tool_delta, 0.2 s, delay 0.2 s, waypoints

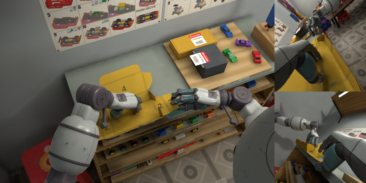R 174 1046 636, -84 55 4, -55 -84 1, 40, tips 22 30 153, 30 91 154, 6 90 154. L -47 1040 591, -5 99 14, -91 1 -42, 56, tips 21 -20 153, 30 -96 154, 6 -96 154. Base. Camera 1863, 0 83 56, 100 0 0

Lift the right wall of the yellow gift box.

R499545503497503498506t500494501i500500501m500500500 L501500509499502500501t501500500i501497500m500500500 B500500500
